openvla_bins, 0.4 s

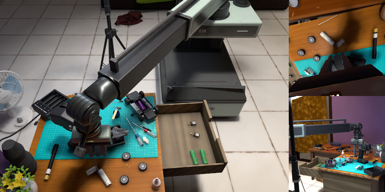R -159 193 786, -1 62 78, -100 4 -5, 33. Camera 1176, 0 -68 -74

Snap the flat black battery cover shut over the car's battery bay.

128 121 120 128 128 128 57
